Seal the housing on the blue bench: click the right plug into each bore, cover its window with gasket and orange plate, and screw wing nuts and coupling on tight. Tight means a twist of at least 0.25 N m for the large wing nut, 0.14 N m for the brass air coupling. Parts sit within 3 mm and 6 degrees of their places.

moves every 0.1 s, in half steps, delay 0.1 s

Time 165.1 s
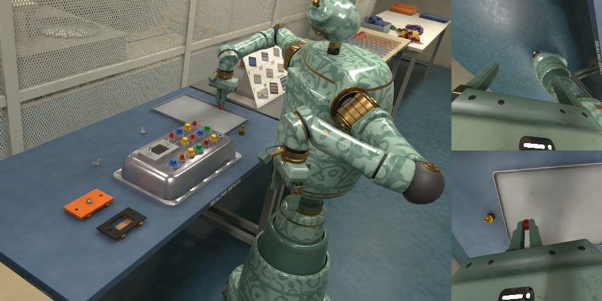C528 R520681677499600501407499538011e570610725 L558656483500600500479500598110e623612453

R495472390
R495470390
R497470392e394498455
R501470390e391496443
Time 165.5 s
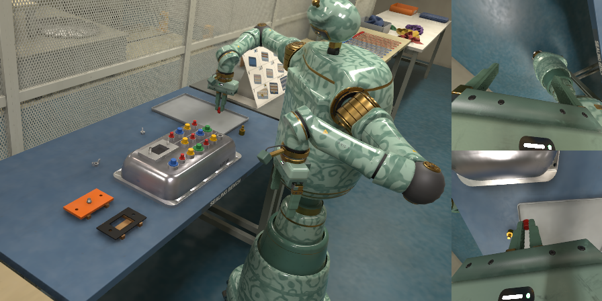C528 R520675657500600501407499538011e553612720 L558656483500600500479500598110e623612453

R505472390e391494427
R509476390
R507482388
R505492392
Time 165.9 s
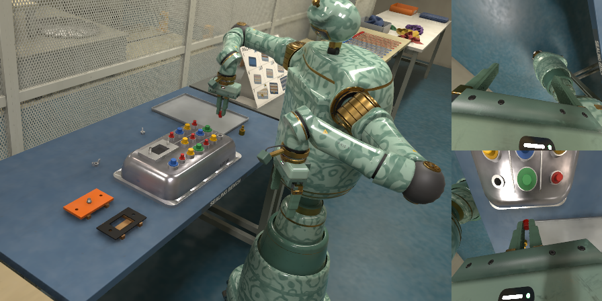C528 R521669631499600501407499538011e525611700 L558656483500600500479500598110e623612453

R503508410
R501524436
R502536466
R500538488
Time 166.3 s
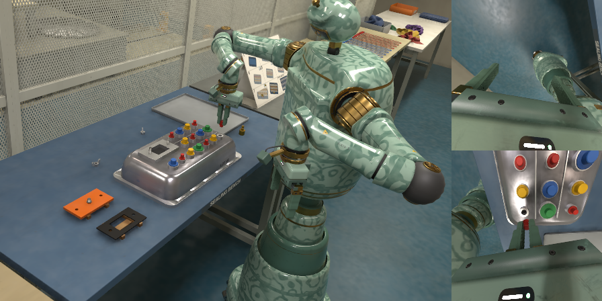C528 R521672614500600501407499538011e515614685 L558656483500600500479500598110e623612453

R500526498
hold
hold
hold
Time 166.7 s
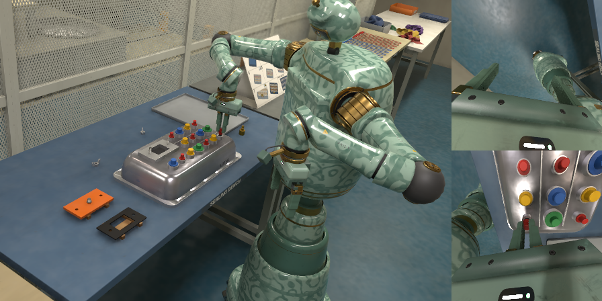C528 R521676613500600500407500538011e515616685 L558656483500600500479500598110e623612453

R500500502
hold
R500504502
R500508502
R500512502
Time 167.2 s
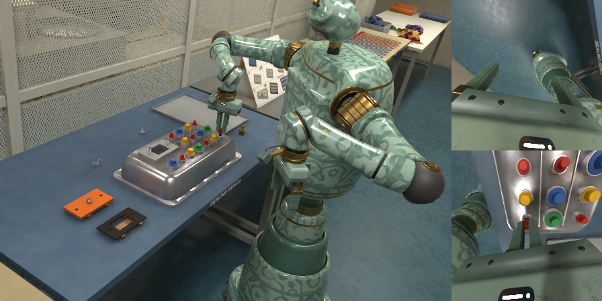C528 R521677613500600500407500538011e515617685 L558656483500600500479500598110e623612453

R500512500
R502510500
R500512500
R500512500
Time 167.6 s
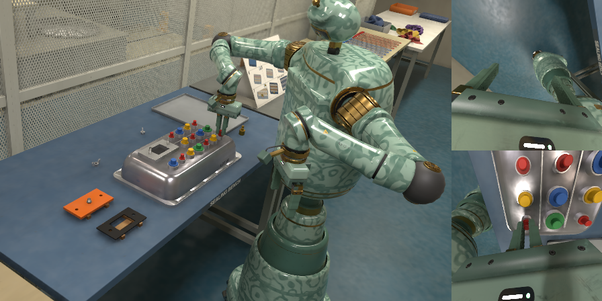C528 R521679613500600500407500538011e516618685 L558656483500600500479500598110e623612453

R500512500
R500518500
R500522500
R500526502
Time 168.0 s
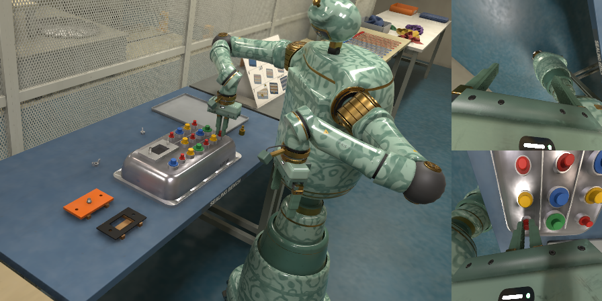C528 R521680613499600500407499538011e516618685 L558656483500600500479500598110e623612453

R500500500
hold
hold
hold
